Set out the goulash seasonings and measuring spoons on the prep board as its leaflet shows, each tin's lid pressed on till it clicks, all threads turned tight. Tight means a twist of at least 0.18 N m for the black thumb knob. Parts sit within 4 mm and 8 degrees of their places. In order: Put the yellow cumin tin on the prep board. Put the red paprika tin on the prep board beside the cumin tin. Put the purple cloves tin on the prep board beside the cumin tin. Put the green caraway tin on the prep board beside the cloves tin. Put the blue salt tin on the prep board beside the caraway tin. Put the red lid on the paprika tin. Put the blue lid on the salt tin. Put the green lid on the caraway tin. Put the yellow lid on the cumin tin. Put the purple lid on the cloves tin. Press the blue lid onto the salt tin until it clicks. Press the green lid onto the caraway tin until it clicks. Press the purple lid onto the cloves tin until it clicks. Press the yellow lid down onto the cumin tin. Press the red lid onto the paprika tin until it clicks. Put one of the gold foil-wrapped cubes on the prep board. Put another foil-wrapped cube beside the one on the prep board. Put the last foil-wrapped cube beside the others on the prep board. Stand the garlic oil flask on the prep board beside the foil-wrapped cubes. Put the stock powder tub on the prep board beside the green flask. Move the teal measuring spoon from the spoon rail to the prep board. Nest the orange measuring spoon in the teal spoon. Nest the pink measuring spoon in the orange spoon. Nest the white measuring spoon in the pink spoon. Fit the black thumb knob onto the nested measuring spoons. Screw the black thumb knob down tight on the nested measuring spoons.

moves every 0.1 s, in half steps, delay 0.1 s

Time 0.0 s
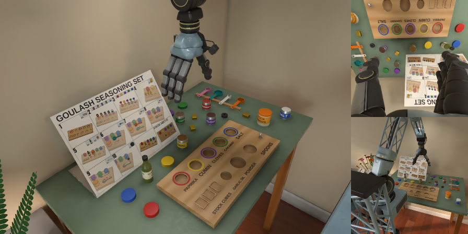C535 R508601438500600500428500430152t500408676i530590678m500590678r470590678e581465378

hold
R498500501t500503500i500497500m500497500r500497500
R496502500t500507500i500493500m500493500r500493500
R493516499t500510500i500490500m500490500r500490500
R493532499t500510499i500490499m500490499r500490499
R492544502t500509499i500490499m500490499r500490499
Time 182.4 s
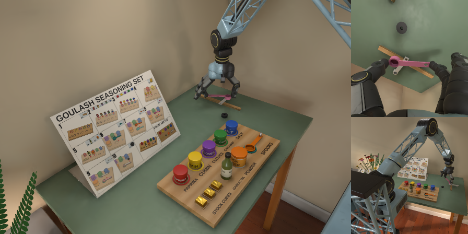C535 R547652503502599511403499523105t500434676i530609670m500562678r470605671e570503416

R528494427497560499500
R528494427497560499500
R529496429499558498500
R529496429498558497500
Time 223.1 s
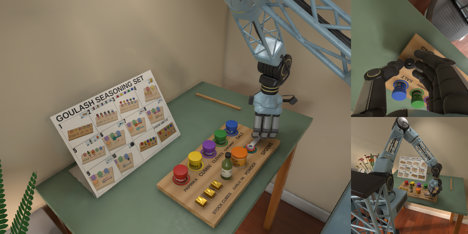C535 R577658442499600500486500401028t500474676i530520677m500525679r470520677e527503382

Rt500494499i500508500m500506499r500507500
Rm500503500r500507501
Rt500497500i500506501m500501500
R500498500500492500500t500499500r500503501
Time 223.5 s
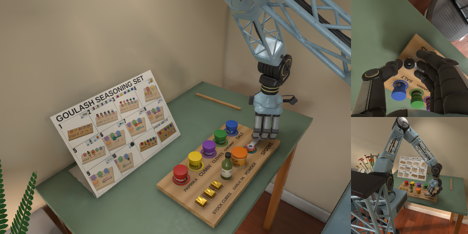C535 R577658441499600500487500401038t500469676i530527677m500530678r470526678e527503382

R500496500500468500500
R500496500500444500500e513486502
R501498502500426500500r500501500
R498500501500416500500
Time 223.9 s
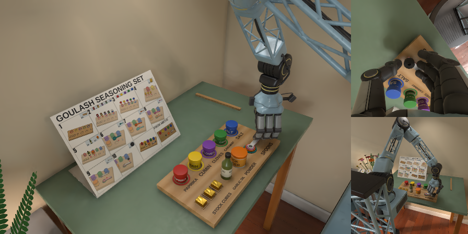C535 R577657441500600499516500401038t500468676i530529678m500529679r470528678e530500383

R500500500500412500500
R502498499500412500500e531476510
R499498498500412500500
R499500498500410500500
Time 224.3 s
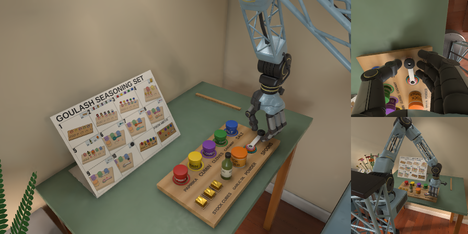C535 R577657441500600499574500432038t500468676i530529678m500529679r470529678e537495385

R500500500500410500500
R500500500500410500500
R499498498500408500500e542476513
R499498498500406500500
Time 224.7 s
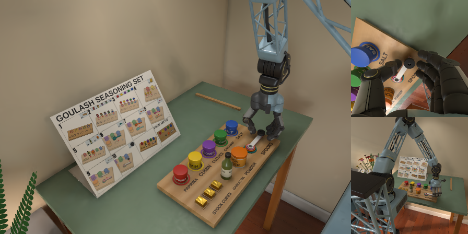C535 R577657441501600500600499494038t500468676i530529678m500529679r470529678e546489388

R500500500500404500500
R502500499500402500500
R500498500498400501500e553480516
R500498500498398501500
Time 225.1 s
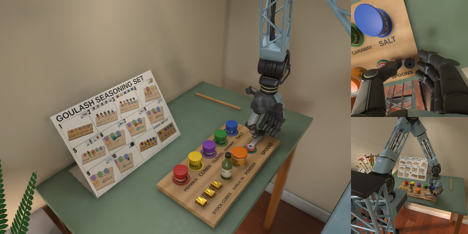C535 R577657441501600500578499563038t500468676i530529678m500529679r470529678e557485392

R500500500498394501500
R502500499501392502500
R502500499501394502500
R500498500500394500500
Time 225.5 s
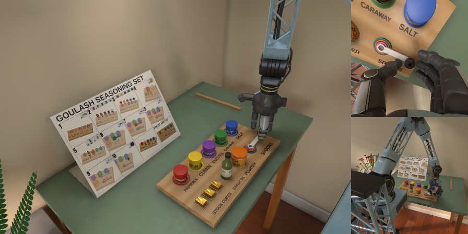C535 R577657441500600501508499600038t500468676i530529678m500529679r470529678e570481396

R499498503500394500500e542494513
R501500502500394500500
R502500499500392500500
R502500499498392501500
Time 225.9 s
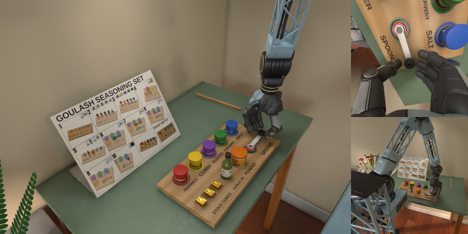C535 R577657441500600501434499575038t500468676i530529678m500529679r470529678e580480399

R501500502500394500500
R501500502500394500500
R500498500500394500500
R500498500500394500500
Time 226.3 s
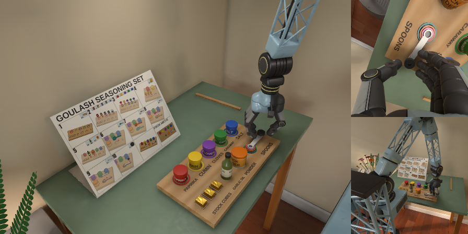C535 R577657441500600500400500502038t500468676i530529678m500529679r470529678e590480402

R498500501500394500500
R498500501500394500500
R500500500500392500500e543506511
R502500499500392500500
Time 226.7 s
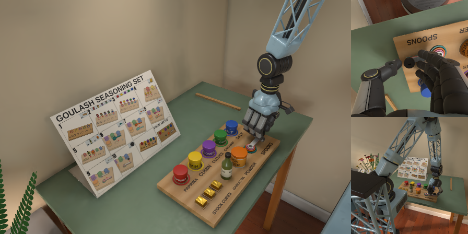C535 R577657442500600500430500429038t500468676i530529678m500529679r470529678e599480404

R499500498500394500500
R500500500498394501500
R500502500498394501500
R500502500501400502500t500503500i500497500m500496500r500497500e544512512
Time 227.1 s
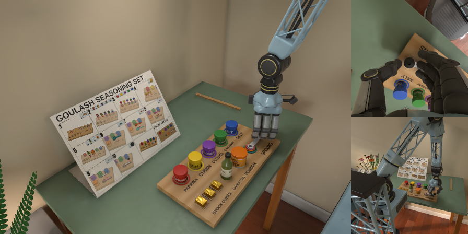C535 R577657442500600499504499400038t500468676i530529678m500529679r470529678e611483407

R497502499501416502500t500505500i500495500m500494500r500495500
R497502499500440500500i500495500m500494500r500495500
R500502500500472500500t500505500i500495500m500495500r500495500
Rt500505500i500496500m500499499r500496500
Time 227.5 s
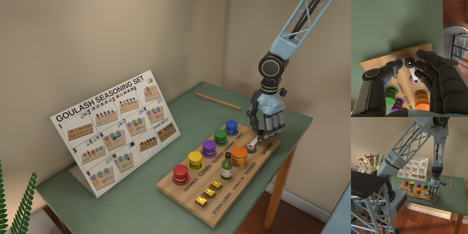C535 R577658442500600500556499417029t500472676i530524678m500525679r470525678e616484409

Rt500504498i500498499m500496498r500498499
Rt500511496i500495498m500492497r500495498
R500500500500510500500t500515494i500494497m500489496r500494497
R500498500500536500500t500508497i500497499m500492498r500497499
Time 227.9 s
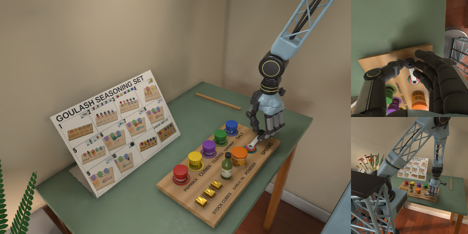C535 R577658442500600500555500417025t500476675i530520677m500525678r470520677e615484409

R502498499500564500500t500506498m500491498
R502498499500588500500t500507498m500490498
R502498499500602500500t500509497i500499500m500489497r500499500
R501498497500606500500t500512496i500498500m500489497r500498500
